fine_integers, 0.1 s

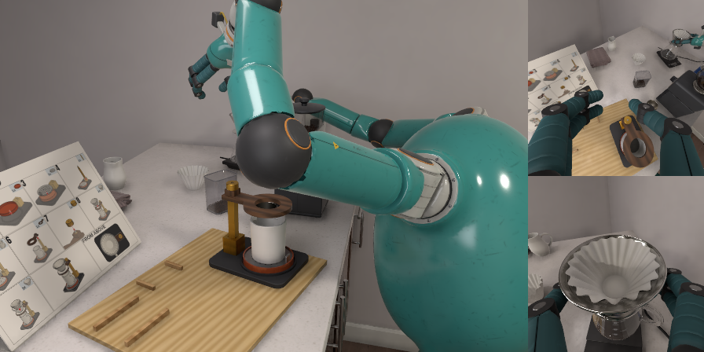R 807 -320 174, 89 14 -44, 15 -99 0, 103, tips 0 -61 146, 12 59 147, -12 59 147. L 422 283 424, 70 -24 -67, -35 -94 -2, 35, tips 0 27 145, 12 -26 147, -12 -26 146. Base. Camera -210 967 579, 56 -75 -35, -81 -59 -1
80657,-32044,17380,-25921,-2009,-16140,10275,0,-6096,14645,1152,5888,14719,-1151,5888,14719,42166,28337,42422,27189,-4963,12051,3541,0,2668,14550,1152,-2581,14653,-1151,-2584,14635,0,0,0

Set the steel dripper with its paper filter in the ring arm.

81264,-31994,16981,-25931,-1980,-16165,10746,0,-6286,14535,1151,6194,14609,-1152,6194,14609,42142,28350,42409,27182,-4967,12053,3555,0,2667,14526,1152,-2634,14683,-1151,-2595,14629,6,-1,2
